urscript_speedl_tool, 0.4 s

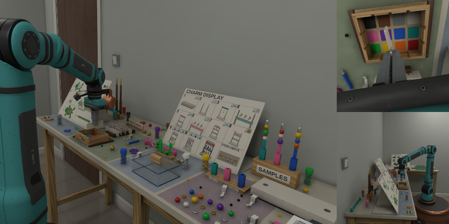R -339 348 1163, 0 100 0, -78 0 62, 2. Base. Camera 1233, 1 23 97, 100 -5 0

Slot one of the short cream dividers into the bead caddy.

speedl(in_tool([0.019, 0.003, 0.012, 0.01, -0.01, 0.14]), a=5)
rq_move(254)
set_base([0.000, 0.000, 0.000])
